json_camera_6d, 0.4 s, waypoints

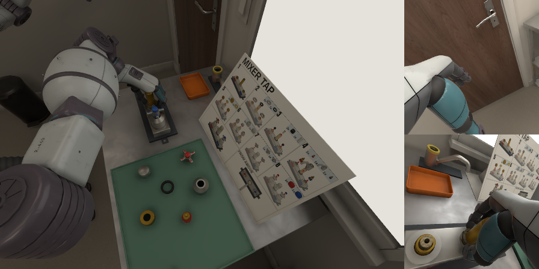R -194 -124 721, -2 51 86, 98 19 -9, 35, tips 22 31 153, 33 86 154, 9 86 154. L -444 -640 862, -2 52 85, -91 34 -23, 119, tips 22 14 152, 30 -130 154, 6 -130 154. Base. Camera 618, 2 -52 -85
{"right": {"position": [-0.194, -0.124, 0.721], "rotation": [0.211, -0.836, 0.506, 0.977, 0.190, -0.094], "gripper": 0.035, "thumb": [0.022, 0.031, 0.153], "index": [0.033, 0.086, 0.154], "middle": [0.009, 0.086, 0.154]}, "left": {"position": [-0.444, -0.640, 0.862], "rotation": [0.413, 0.782, -0.467, -0.910, 0.342, -0.234], "gripper": 0.119, "thumb": [0.022, 0.014, 0.152], "index": [0.030, -0.130, 0.154], "middle": [0.006, -0.130, 0.154]}, "base": [0.000, 0.000, 0.000]}

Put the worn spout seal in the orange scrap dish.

{"right": {"position": [-0.193, -0.141, 0.693], "rotation": [0.204, -0.839, 0.504, 0.979, 0.184, -0.090], "gripper": 0.020, "thumb": [0.022, 0.040, 0.151], "index": [0.033, 0.080, 0.153], "middle": [0.008, 0.080, 0.152]}, "left": {"position": [-0.444, -0.640, 0.862], "rotation": [0.414, 0.782, -0.467, -0.910, 0.342, -0.234], "gripper": 0.119, "thumb": [0.022, 0.014, 0.152], "index": [0.030, -0.130, 0.154], "middle": [0.006, -0.130, 0.154]}, "base": [0.000, 0.000, -0.001]}
